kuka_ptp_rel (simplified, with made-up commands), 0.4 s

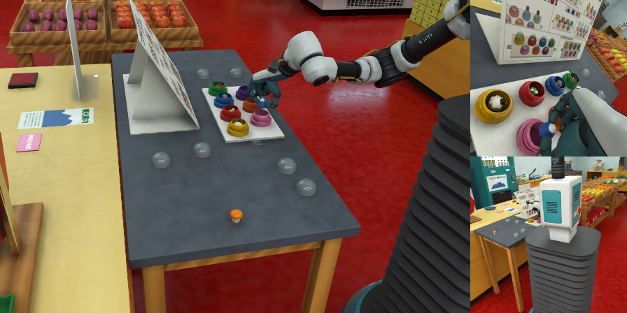R joints 2 43 110 7 -96 75, 401 -499 882, 0 0 -100, 38 -93 0, 11, tips 17 28 107, 17 64 109, 6 45 63, -10 43 56, -22 42 51. Torso joints 341. Base. Camera 1009 501 1463, -39 -74 -55, -90 44 5

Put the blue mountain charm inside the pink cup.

PTP_REL {A1 -0.58, A2 -2.18, A3 -2.14, A4 -2.24, A5 2.51, A6 -0.63}
GRIP(0.0)
